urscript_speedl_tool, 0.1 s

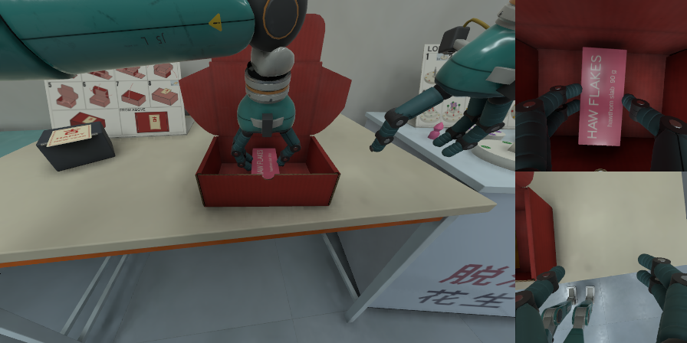R 250 120 250, -1 95 32, 100 0 1, 93, tips 0 -56 145, 12 55 147, -12 55 147. L 14 187 308, 1 95 31, 100 -1 0, 50, tips 0 35 145, 12 -32 146, -12 -32 146. Base. Head 0 35. Camera 243, 0 57 82, 100 0 0

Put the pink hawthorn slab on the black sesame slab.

speedl(in_tool([0.000, 0.000, 0.000, 0.00, 0.00, 0.00]), a=5) # right
rq_move(66) # right
set_thumb([0.000, 0.000, 0.000]) # right
set_index([0.000, 0.000, 0.000]) # right
set_middle([0.000, 0.000, 0.000]) # right
speedl(in_tool([-0.001, 0.000, -0.009, 0.00, 0.00, 0.00]), a=5) # left
rq_move(185) # left
set_thumb([0.000, 0.060, 0.016]) # left
set_index([0.000, -0.049, 0.013]) # left
set_middle([0.000, -0.045, 0.011]) # left
set_base([0.000, 0.000, 0.00])
set_head([0.00, 0.00])
